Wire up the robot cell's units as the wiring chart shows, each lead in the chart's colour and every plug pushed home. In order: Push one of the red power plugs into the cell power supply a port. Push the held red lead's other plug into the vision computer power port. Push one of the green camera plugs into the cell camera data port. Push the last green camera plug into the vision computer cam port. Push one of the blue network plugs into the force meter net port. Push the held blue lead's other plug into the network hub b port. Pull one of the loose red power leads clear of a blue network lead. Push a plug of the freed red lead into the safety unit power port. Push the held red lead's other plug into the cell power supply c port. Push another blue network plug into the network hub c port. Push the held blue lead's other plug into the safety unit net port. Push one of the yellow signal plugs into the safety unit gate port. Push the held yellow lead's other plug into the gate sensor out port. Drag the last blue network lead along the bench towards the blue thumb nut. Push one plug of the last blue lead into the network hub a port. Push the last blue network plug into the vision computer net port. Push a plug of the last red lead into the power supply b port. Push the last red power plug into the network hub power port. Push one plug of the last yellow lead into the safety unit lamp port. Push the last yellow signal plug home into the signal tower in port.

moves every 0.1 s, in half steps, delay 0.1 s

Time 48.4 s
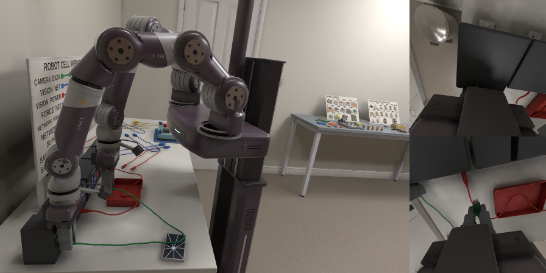C517 R437606430500600500486500599015e452488460 L427622387501600501486500599015e452501399

hold
hold
hold
hold
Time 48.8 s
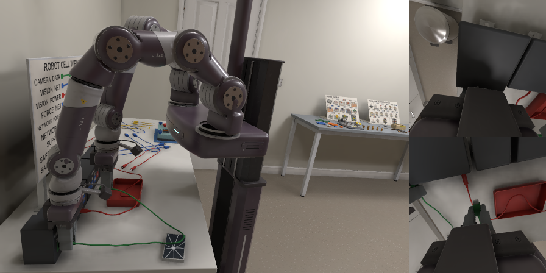C517 R437606430500600500486500599015e452487460 L427622387500600500486500599015e452501399

L501496501
L499496501500498500510
hold
hold
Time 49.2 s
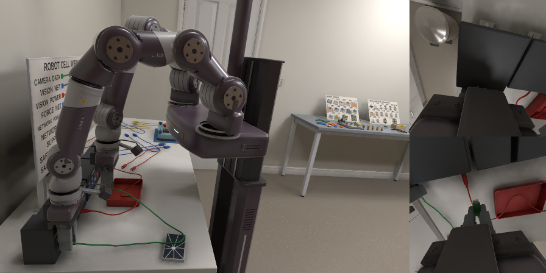C517 R437606430500600500486500599015e452487460 L426622386500600500485499599025e452501399

hold
R500498500 L500496503
R500500489 L500484503
R500504473 L503468500
